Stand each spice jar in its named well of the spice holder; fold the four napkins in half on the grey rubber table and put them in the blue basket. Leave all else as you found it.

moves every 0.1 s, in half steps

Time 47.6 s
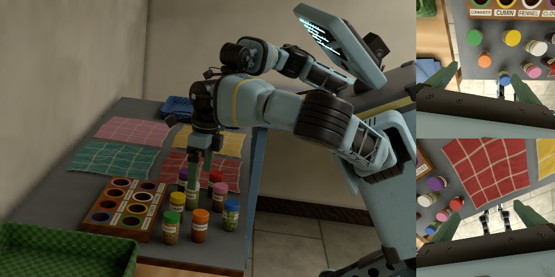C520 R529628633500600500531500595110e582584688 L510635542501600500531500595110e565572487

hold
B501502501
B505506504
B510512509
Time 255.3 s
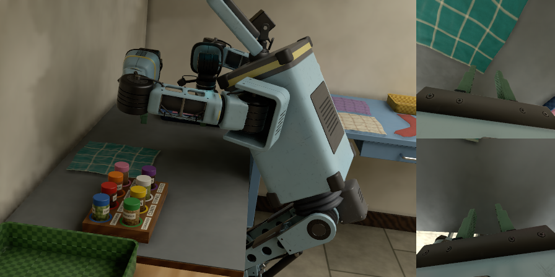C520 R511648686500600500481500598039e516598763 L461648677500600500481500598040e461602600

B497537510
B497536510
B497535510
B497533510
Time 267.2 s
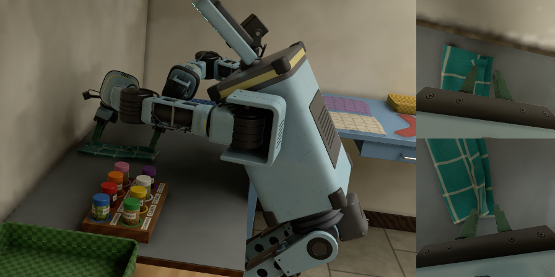C520 R469669677471596502509500600032e512608747 L419671681471596503509500600033e461612608

R497484475499502490500 L497482475500500488500
R496498467498502482500 L497496465498500484500
R493504459499500480500 L497504459497500479500
R494506455499500480500 L496508453497500477500
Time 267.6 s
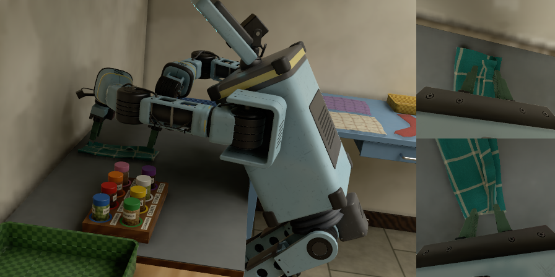C520 R468667671480598502510500599032e507607740 L418668676479598502509500600033e459611603

R494506453499500480500 L496508453499500480500
R492504455499500480500 L496506455498500482500
R493504463498500484500 L497504463498500484500
R495504473498500488500 L498502471498500488500
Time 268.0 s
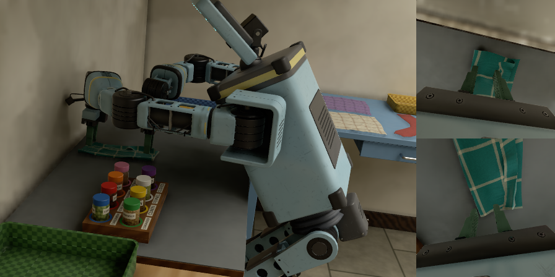C520 R467669661496600501510500600032e501609730 L417670665496600501510500600033e457613598

R498502484 L500502484499500492500
R499500490501500496500 L499500490499500494500
R499500496500500498500
L500500500
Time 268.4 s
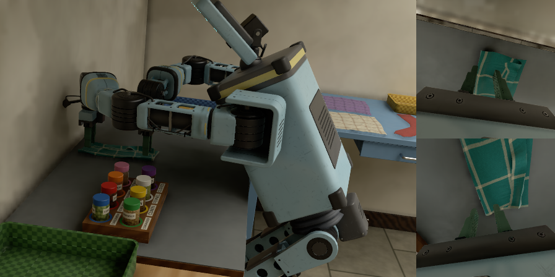C520 R466669658500600500510500600032e500610727 L417670662501600500510500600033e457613597

hold
hold
R501512504 L498514498
R501526508 L499528494
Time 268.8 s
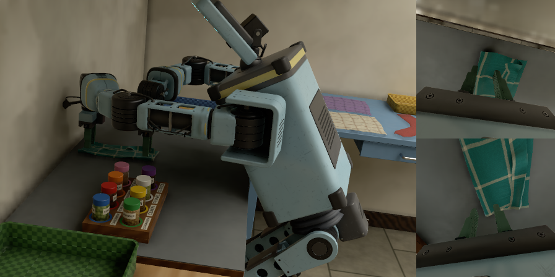C520 R466670658500600500510500600032e500610728 L417671662500600500510500600033e457613597

R501530510 L499532494
R501526506 L498526498
R502520502 L500518500500500502500
R500512500 L502512500
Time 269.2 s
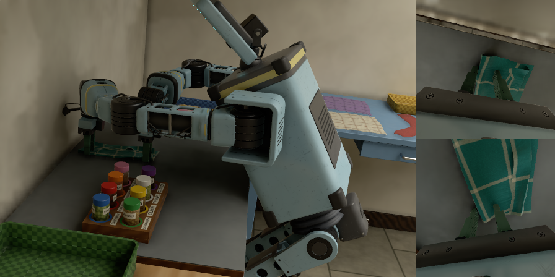C520 R467676660500600500510500600032e501614729 L417677662500600500510500600033e457616596

R498506500 L500508498
R500504500 L500506500
hold
hold
R499504496500500500495 L499504496500500500495
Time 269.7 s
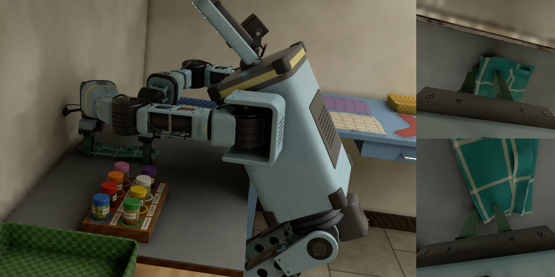C520 R467676660500600500510500600032e501614728 L417677662499600500509500600032e457617596

R499504494 L499504492
R499504490498498500495 L499504490500500500495
R499504490 L498504488
R499504490500500500495 L498504488498500500495
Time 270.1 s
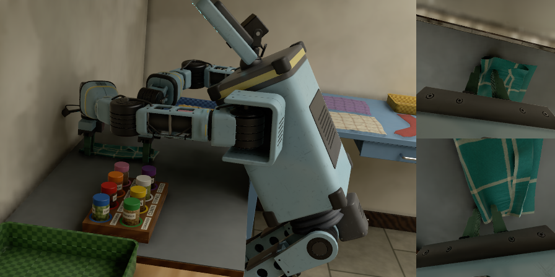C520 R466676659500600500509500600023e500614727 L417677660499600501510499600023e457617594

R500504488 L498504488
R500504488498500500495 L497504490498500500495
R499504490498500500500 L499504490
R499504494498500500496 L499504492498500500496
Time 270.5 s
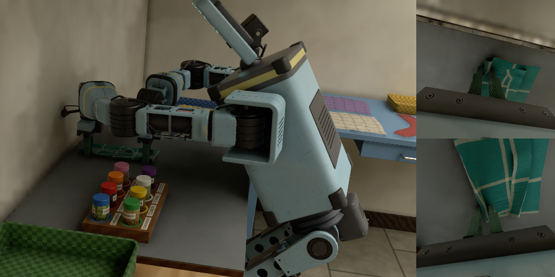C520 R466676657500600500509500600013e499614726 L417677659499600500510500600014e456617593

hold
R500504498500500500497 L499504496500500500497
hold
L498504498498498500497
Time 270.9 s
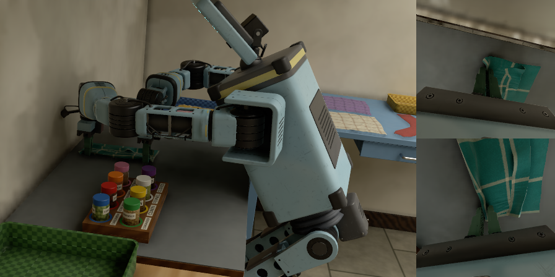C520 R466676656500600501509500600009e499614725 L417677658499600501510499600004e456617592

L498504498
R498504498498500500497
hold
R500504498498500500497
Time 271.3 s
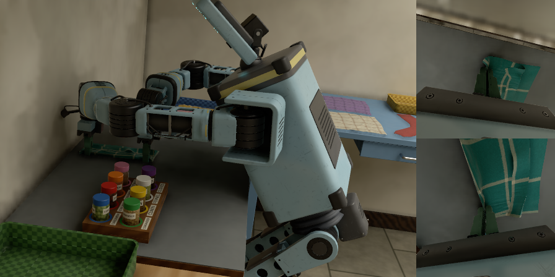C520 R466676656500600500509500600004e499614725 L417677658500600500509500600002e456617593

L498504498500500500505
hold
hold
hold
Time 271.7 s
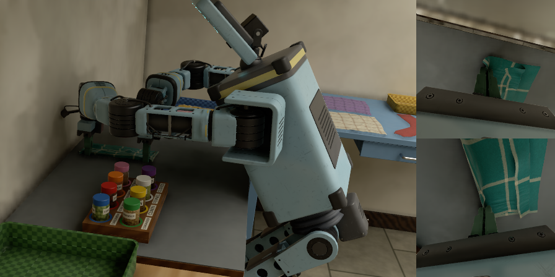C520 R466676656500600500509500600002e499614726 L417677658499600500509500600002e456617592

R500504498500500500505
R500502498 L498502498
R500498500 L498498498
R500488500 L498488500
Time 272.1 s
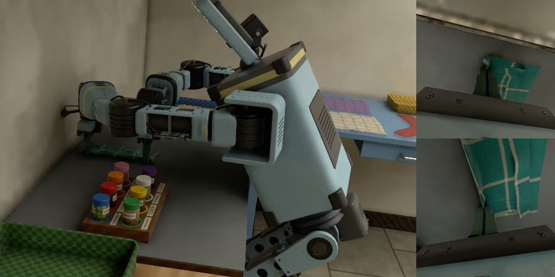C520 R466676656500600500509500600002e499614726 L417677658500600500509500600002e456617592

R502476502 L500474502
R503464506 L503462506
R506454513e506468515 L506454513
R510450517 L509448521
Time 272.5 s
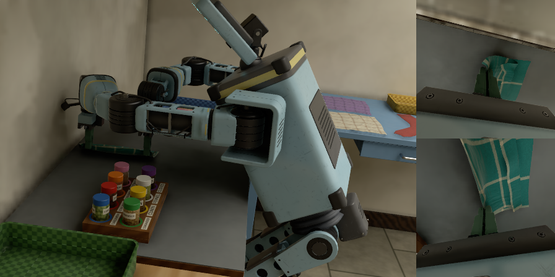C520 R467669658500600500509500600002e500610727 L418670659500600500509500600002e456613593

R513450522 L514450528
R515452524 L516452530
R515452526 L514454532
R515452526 L516454532
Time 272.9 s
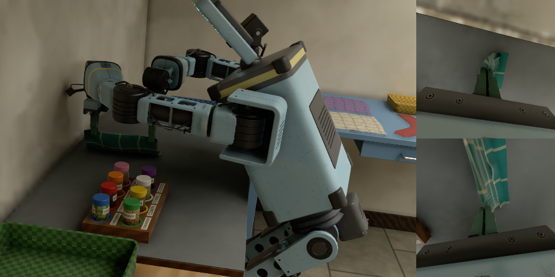C520 R470658663499600500509500600002e503604733 L421659666500600500509500600002e458607599

R515452526 L518454531
R519452523 L520452529
R524452519 L523454525
R528454514 L528454520
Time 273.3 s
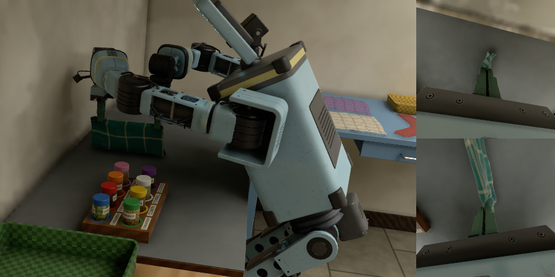C520 R474647668500600500509500600002e506599738 L425649672500600500509500600002e460602604

R533456512 L534456515
R535458509 L537458511
R537460507 L537458507
R537462507e516472514 L538460505
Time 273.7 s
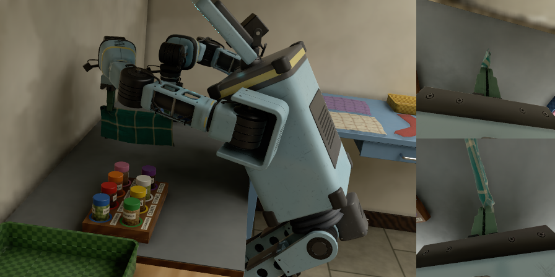C520 R481638670499600500509500600002e509594741 L433640675499600500509500600002e460597604

R535464507 L536462505
R530468504 L531468506
R524474503 L527474506
R518482502 L520482503
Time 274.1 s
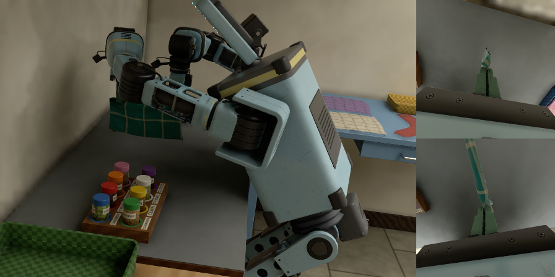C520 R488631671499600500509500600002e512589743 L440632676500600500509500600002e461594604

R512488502 L512488502
R506492501 L506494501
L502498500
hold
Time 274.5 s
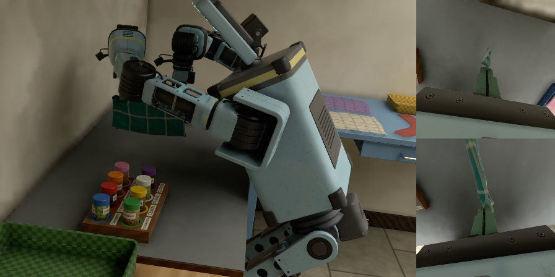C520 R490629671500600500509500600002e513588744 L441631676500600500510500600002e461593604

hold
hold
hold
hold
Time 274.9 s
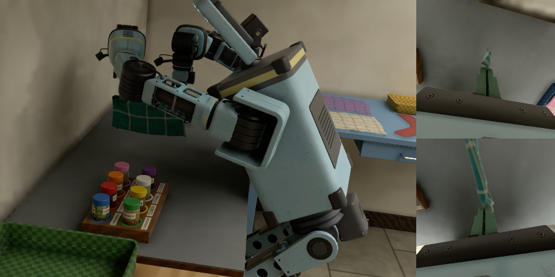C520 R490629671500600500509500600002e513588744 L441631676500600500510500600002e461593604

B500499500
B500495499
B501490497
B501485495
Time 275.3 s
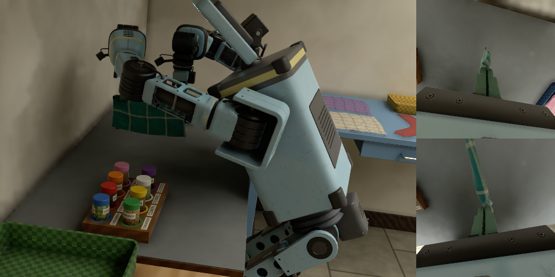C520 R490629673500600500509500600002e513588746 L442631678500600500510500600002e461593606

B501481494
B502476493
B502472492
B502469491
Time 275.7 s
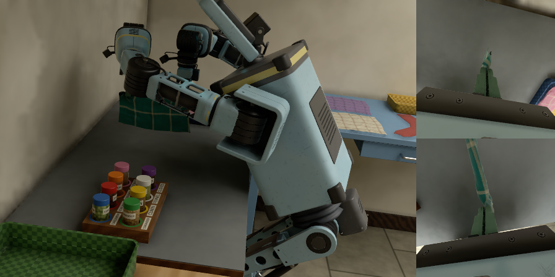C520 R494629685500600500512500599002e518588757 L445631691500600500512500599002e464593619

B502467490
B502465489
B502464489
B503463489
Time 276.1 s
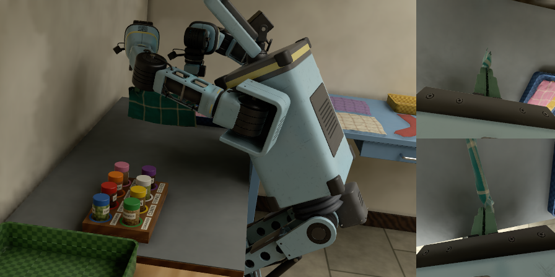C520 R500629702500600500515500599002e527588773 L451631709500600500515500599002e467593637

B503464489
B502465489
B502467490
B502470491
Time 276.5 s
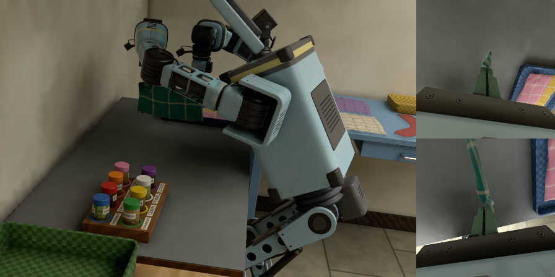C520 R506629720500600500518500598002e535588790 L458631729500600500518500598002e471593655

B502473492
B501476493
B501481494
B501486496
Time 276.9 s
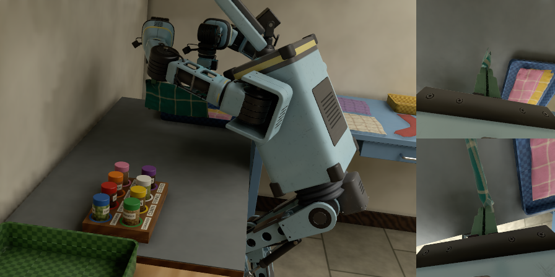C520 R511629731500600500520500598002e541588801 L463631741500600500520500598002e475593667

B501491497
hold
B501497498
R500500498 B502493496
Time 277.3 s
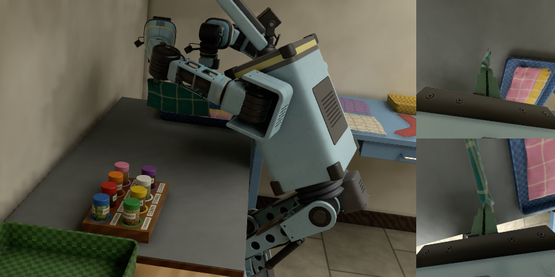C520 R512629734500600500521500598002e543588803 L464631744500600500521500598002e475593671

B504487492
B505481489
B506476486
B508472483
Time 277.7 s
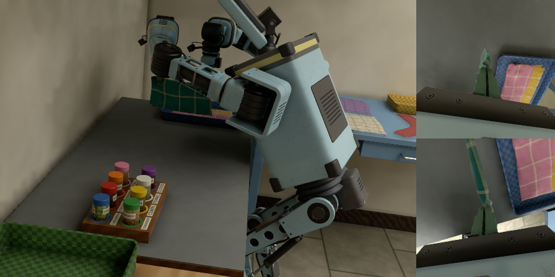C520 R515629744500600500524500597002e548588812 L467631756500600500524500597002e476593682

B509469481
B509467479
B510465478
B510464478
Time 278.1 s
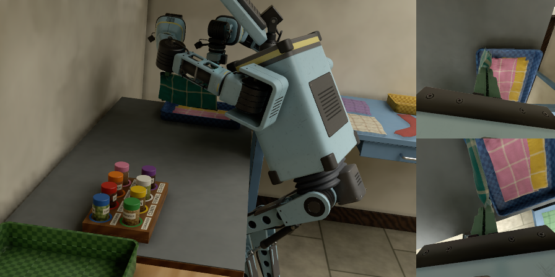C520 R521629763500600500530500595002e559588829 L475631778500600500530500595002e479593704

B510464478
B510464478
B509466478
B508469480
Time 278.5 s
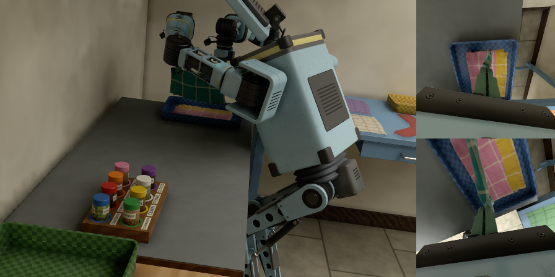C520 R530629784500600500536500593002e571588847 L484631802500600500536500593002e484593727

B508472483
B507476485
B506481488
B504485491
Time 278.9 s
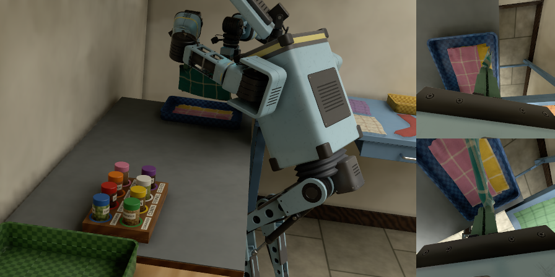C520 R536629797500600500540500592002e581588859 L491631816500600500540500592002e488593743

B502491494
B501496498
hold
hold
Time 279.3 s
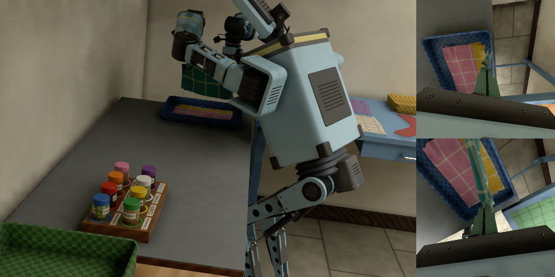C520 R538629801500600500541500591002e583588862 L493631821500600500542500591002e489593746

hold
hold
hold
hold
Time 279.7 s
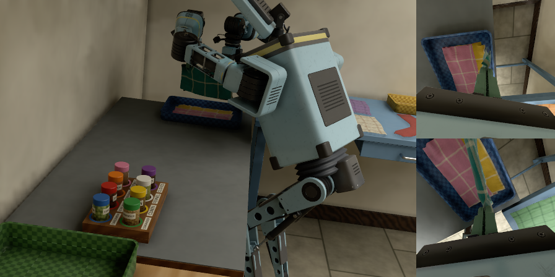C520 R538629801500600500541500591002e583588862 L493631821500600500542500591002e489593746

hold
hold
hold
hold
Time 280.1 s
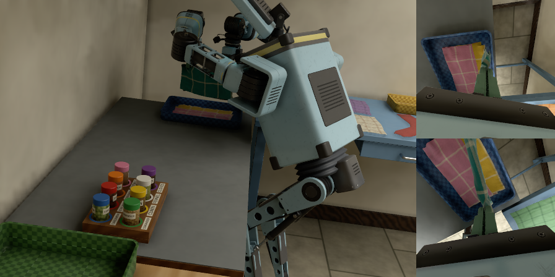C520 R538629801500600500541500591002e583588862 L493631821500600500542500591002e489593746

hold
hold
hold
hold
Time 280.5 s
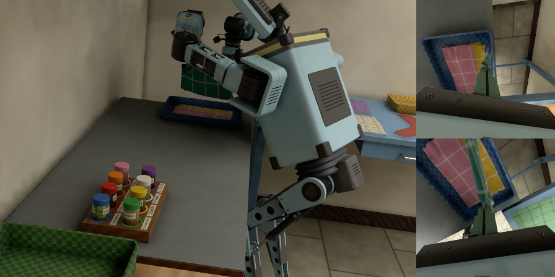C520 R538629801500600500541500591002e583588862 L493631821500600500542500591002e489593746

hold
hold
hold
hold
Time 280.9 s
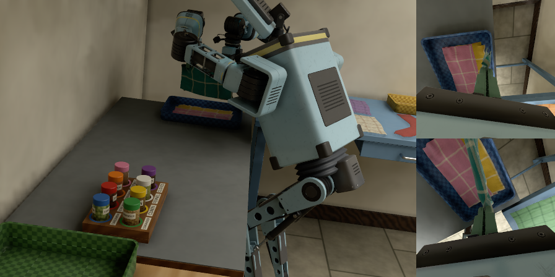C520 R538629801500600500541500591002e583588862 L493631821500600500542500591002e489593746

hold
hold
R500500502500498500500 L500500500500498500500
R501500504500496500500 L500500498500496500500
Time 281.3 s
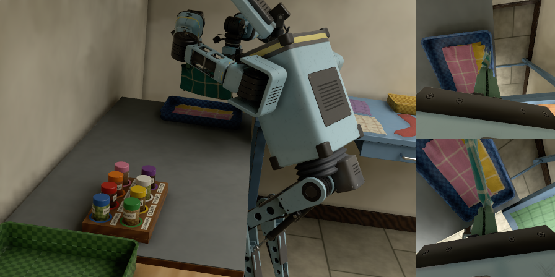C520 R538629801500600500541500591002e583588862 L493631821500600500541500591002e489593746

R503502510500492500500 L498502498500492500500
R504504515500490500500 L499502496500490500500
R506504519500486500500 L499504494500486500500
R507504521500484500500 L501504494500484500500
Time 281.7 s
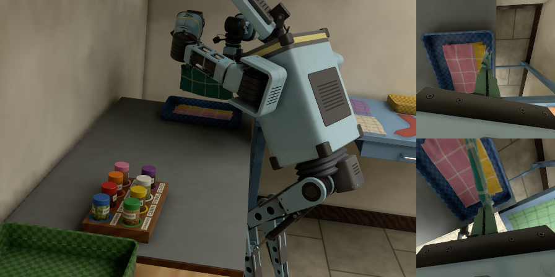C520 R539630804500600500534500594002e585590863 L493631820500600500534500594002e488593746

R507504521500484500500 L501504494500484500500
R505504521500484500500 L499502496500484500500
R505502521500484500500 L499504496500484500500
R505504521500484500500 L499506494500484500500
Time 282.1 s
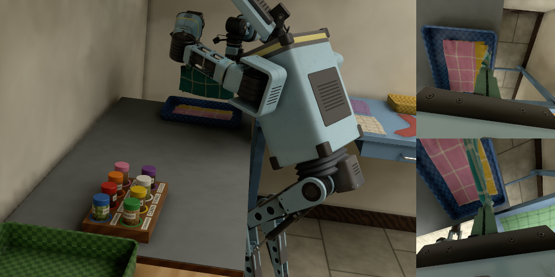C520 R540631808500600500522500598002e588592866 L493632819500600500522500598002e487593745

R506504519500484500500 L499506494500484500500
R506508517500484498500 L499506496500484498500
R504516515500488498500 L501516494500488498500
R503528510500494500500 L501526494500492500500
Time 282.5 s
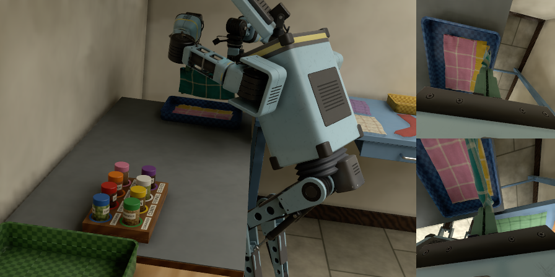C520 R541632812500600500512500599002e591595868 L493633818500600500512500599002e486594743

R502536502 L499534496
R501540496500498500500 L499538496
R499540492502498500500e496514499 L499540492504500501500
R500540488506500501500e489506494 L498540488506500499500
